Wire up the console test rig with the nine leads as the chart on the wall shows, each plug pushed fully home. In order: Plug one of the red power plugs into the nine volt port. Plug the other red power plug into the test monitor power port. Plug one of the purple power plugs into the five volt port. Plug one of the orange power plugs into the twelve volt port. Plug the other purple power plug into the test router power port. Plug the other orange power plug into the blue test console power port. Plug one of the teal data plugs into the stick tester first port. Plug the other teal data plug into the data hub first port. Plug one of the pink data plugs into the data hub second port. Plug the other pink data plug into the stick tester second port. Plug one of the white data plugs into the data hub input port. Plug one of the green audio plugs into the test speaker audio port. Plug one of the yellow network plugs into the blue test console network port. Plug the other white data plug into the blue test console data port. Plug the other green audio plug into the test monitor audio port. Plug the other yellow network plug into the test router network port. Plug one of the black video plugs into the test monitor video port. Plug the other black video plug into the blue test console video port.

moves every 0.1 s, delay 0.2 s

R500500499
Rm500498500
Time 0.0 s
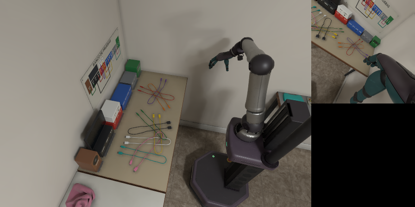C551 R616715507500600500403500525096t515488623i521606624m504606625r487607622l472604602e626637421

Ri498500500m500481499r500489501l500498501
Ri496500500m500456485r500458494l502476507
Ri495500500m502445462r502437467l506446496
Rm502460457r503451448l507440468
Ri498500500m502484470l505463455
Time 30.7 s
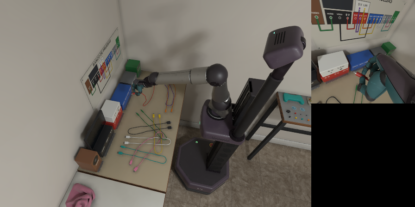C551 R471731458467593482453500588000t518534606i519554608m507545563r489543556l478542551e573644408

R492562470500514500500t499507497i501492495
R492561471500514500500
R493558472500513500500
R493555473500513501500
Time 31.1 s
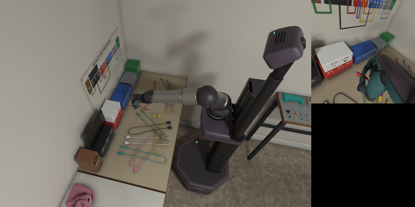C551 R468751448465593488468500595000t518534606i519554608m507545563r489543556l478542551e563660390

R494552475500511501500
R495547478500510500500
R497533485
hold
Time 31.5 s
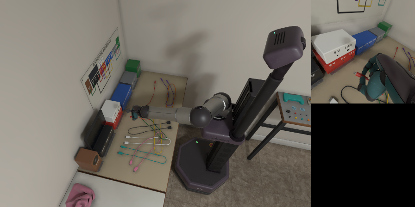C551 R465770439463593494482500598000t517534606i519554608m507545563r489543556l478542551e558680376

hold
hold
hold
hold
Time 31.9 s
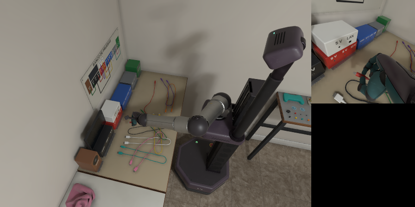C551 R464778435463593496488500599000t517535606i519554608m507545563r489543556l478542551e556689372

hold
R500498500
hold
hold
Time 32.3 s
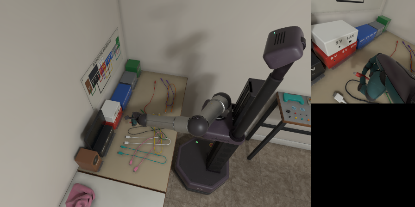C551 R464778435463593496488500599000t517535606i519554608m507545563r489543556l478542551e556688372

hold
hold
Re497492507
R501499501e495482514
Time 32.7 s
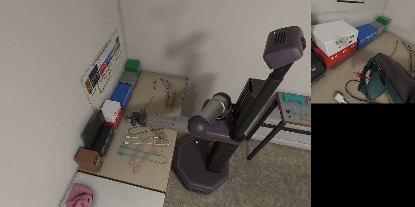C551 R463778435463593496488500599000t517535606i519554608m507545563r489543556l478542551e556688372

Re493476520
Re492474523
Re492475525
Re493476525
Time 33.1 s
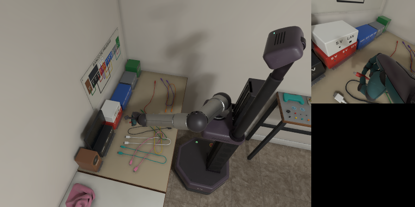C551 R463778435463593496488500599000t517535606i519555608m507545563r489543556l478542551e555684375

Re492478526
Re492479527
Re492480529
Re491481531
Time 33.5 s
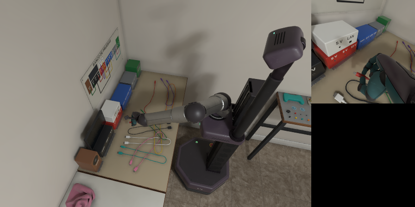C551 R463778435463593496488500599000t517535606i519555608m507545563r489543556l478542551e553676383

Re491482533
Re490483535
Re490484537
Re490486539
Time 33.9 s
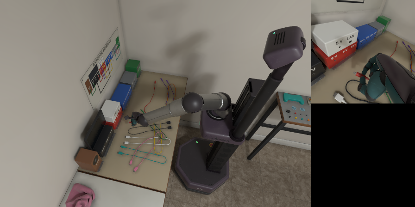C551 R463778435463593496488500599000t517534606i519555609m507545563r489543556l478542551e550670393

Re490488541
Re492491534
hold
hold
